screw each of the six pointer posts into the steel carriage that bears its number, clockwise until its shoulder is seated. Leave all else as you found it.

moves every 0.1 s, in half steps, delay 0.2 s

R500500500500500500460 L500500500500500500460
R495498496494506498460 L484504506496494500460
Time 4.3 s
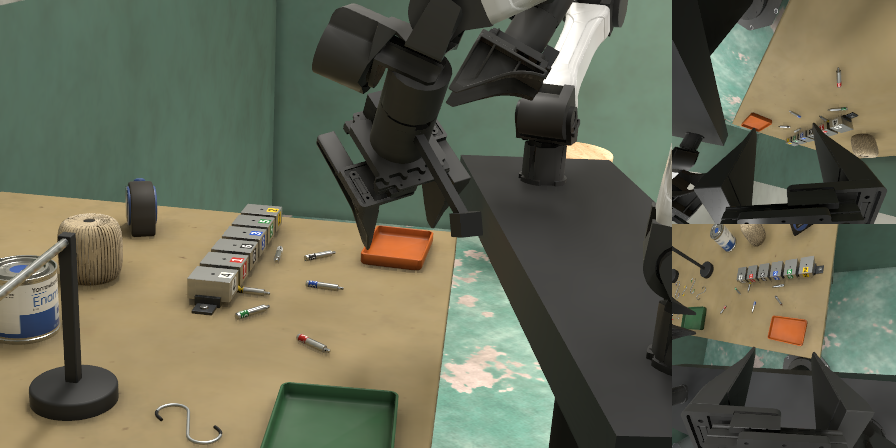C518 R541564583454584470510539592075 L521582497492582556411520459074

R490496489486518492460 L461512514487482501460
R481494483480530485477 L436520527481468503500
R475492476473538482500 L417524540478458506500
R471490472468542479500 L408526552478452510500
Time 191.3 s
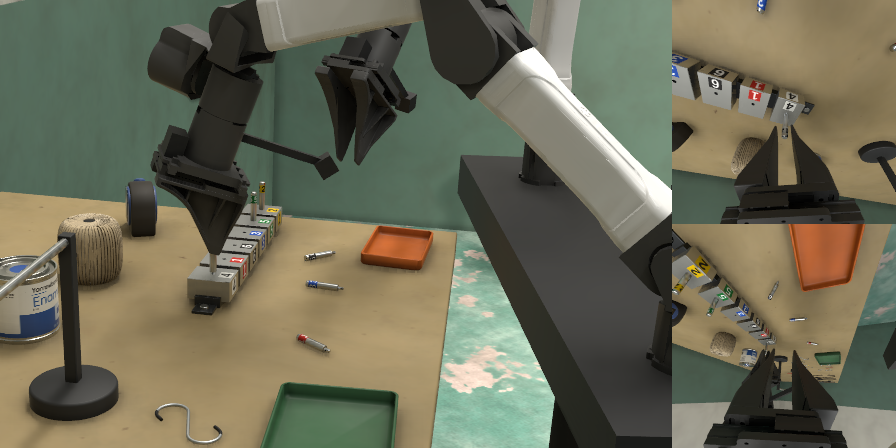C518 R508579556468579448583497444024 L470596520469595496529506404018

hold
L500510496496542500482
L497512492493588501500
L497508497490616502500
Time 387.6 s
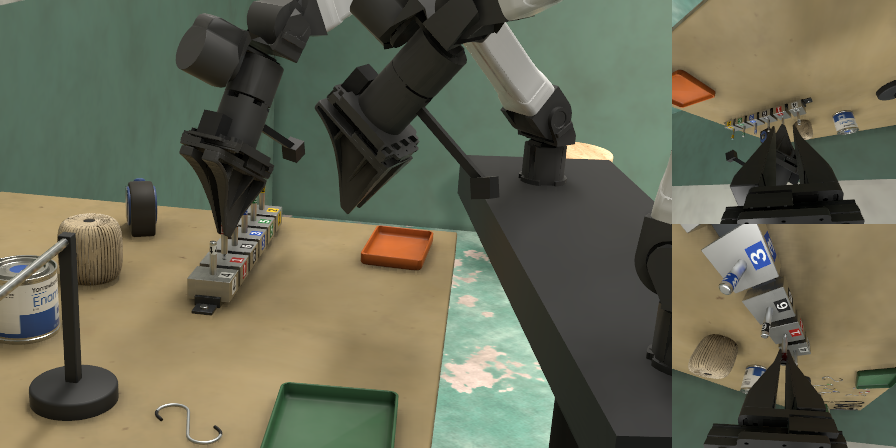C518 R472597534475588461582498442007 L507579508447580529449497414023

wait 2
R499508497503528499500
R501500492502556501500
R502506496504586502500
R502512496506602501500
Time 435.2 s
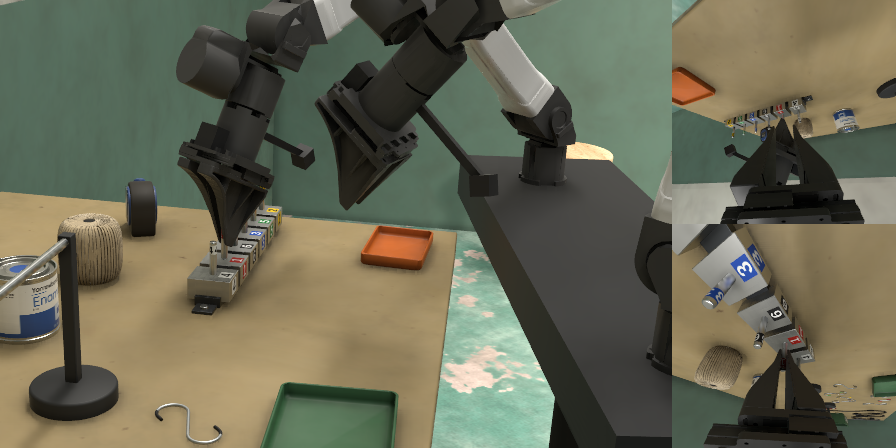C518 R472599534467591474559498419007 L507578509446579529449498414023

R489488500493532501500
R490492502498444504500
R491492500505392509500
R496484500506378511500
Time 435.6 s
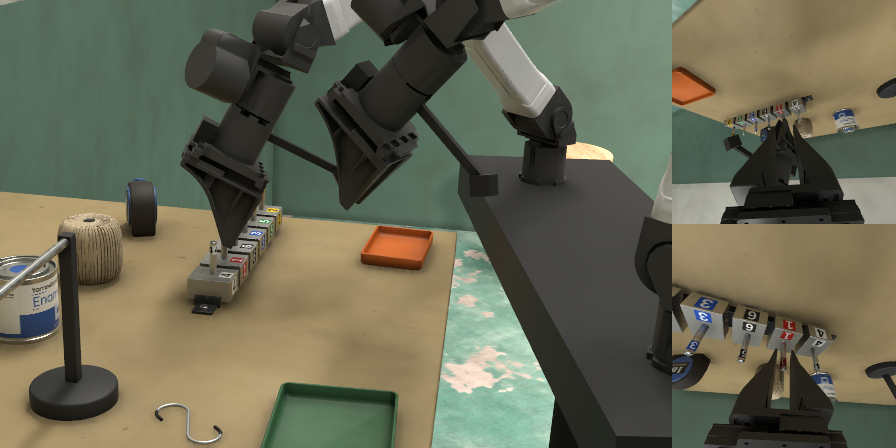C518 R471600534461591484528495404018 L507578509446579529449498414023

R496480498505376513500
R496480498505392513482
R496484494499470506500
R498492490494556499500
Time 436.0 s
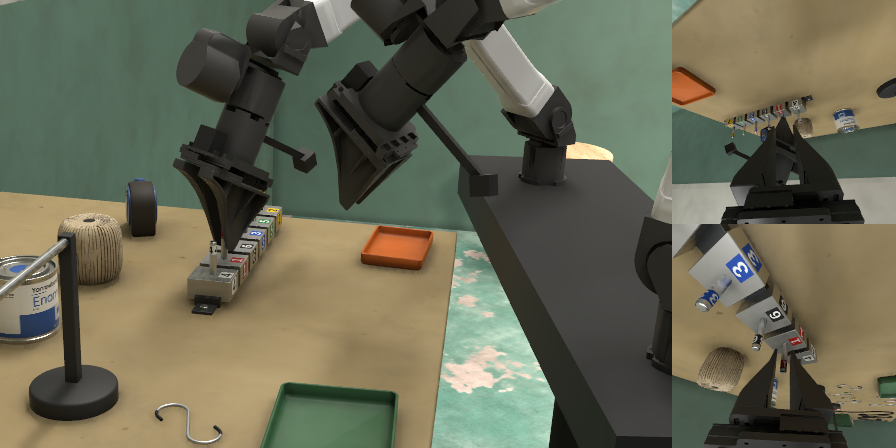C518 R472600535478591464588503453008 L507578509446579529449498414023

R493492495493608497500
R493492495493622497500
R491488496491624496500
R490484498490608498511
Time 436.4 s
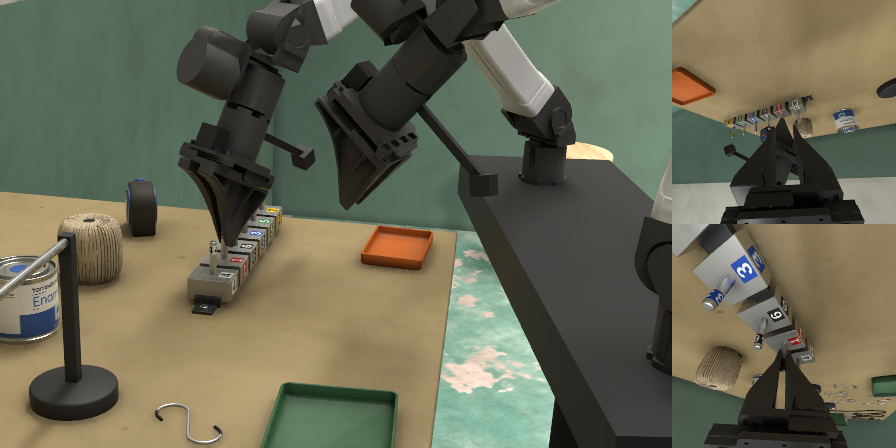C518 R473600534465591477550498414007 L507578509446579529449498414023

R489488500493530501500
R488490502498446506500
R490490502503394508500
R496482500506378511500
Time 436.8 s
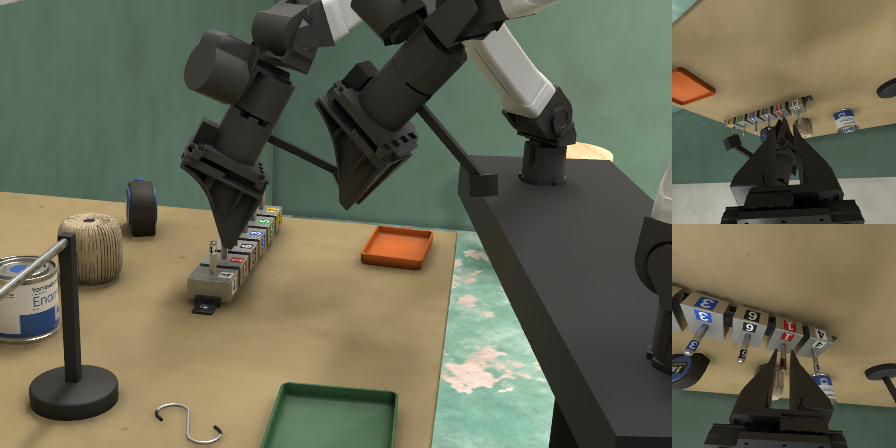C518 R472600534460591488519495402018 L507578509446579529449498414023

R496480498505376513500 L497492501
R499482497505392513482
R498486495499470506500
R498492490494558498500
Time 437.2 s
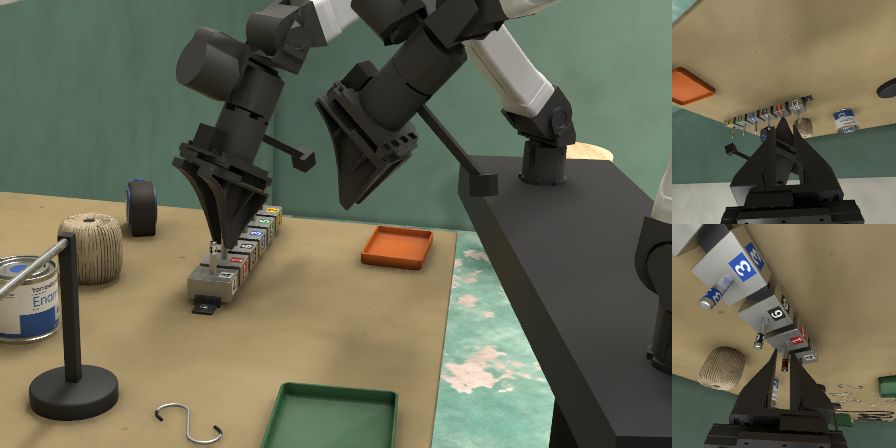C518 R472600535476590465585502447018 L507578509446579529449498414023

R495496496492610494500
R493496495493624497500
R491492496490622498500
R489488495490606498511
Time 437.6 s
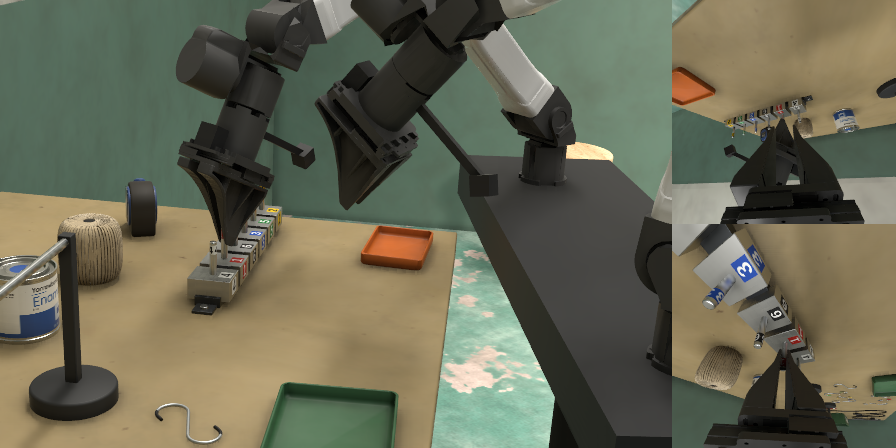C518 R472599534467591474558498419007 L507578509446579529449498414023

R488490497493528501500
R488494502498446504500
R493496501505392509500
R496488498508378512500
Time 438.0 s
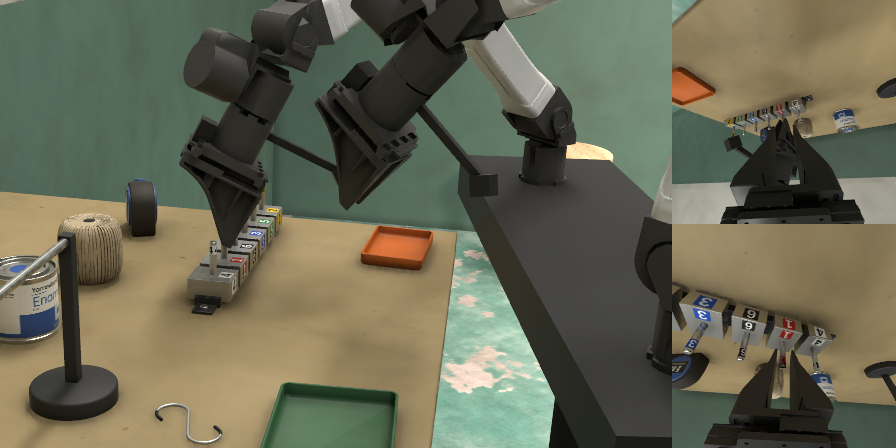C518 R471599534461591484527495404018 L507578509446579529449498414023

R497482497507374514500
R498480499506386511500
R494480498502424510500
hold
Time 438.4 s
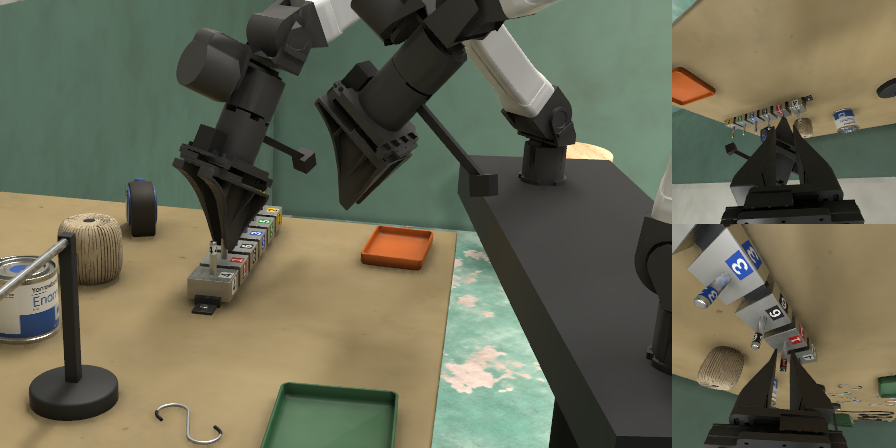C518 R472600534476590465585502447018 L507578509446579529449498414023

hold
hold
R502512501498546495482
R505516498493592491500
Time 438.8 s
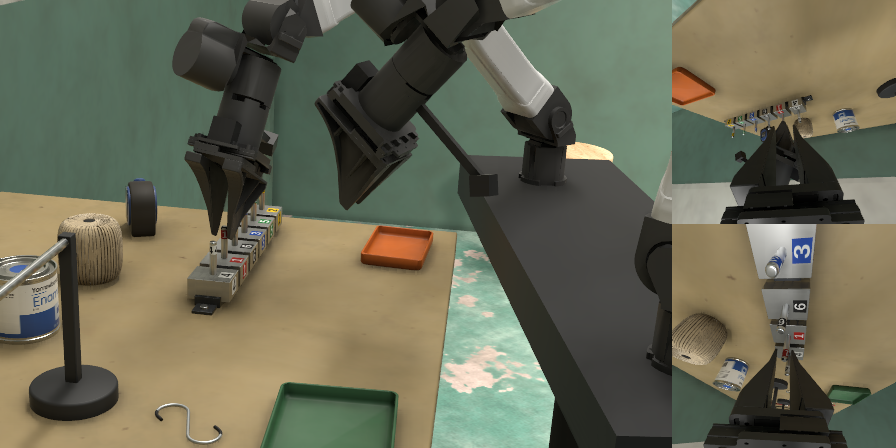C518 R471597533481590460594506468018 L507578509446579529449498414023

R501512503493618491500
R501510503493624491500
R499506502493622491500
R499504502492608492511
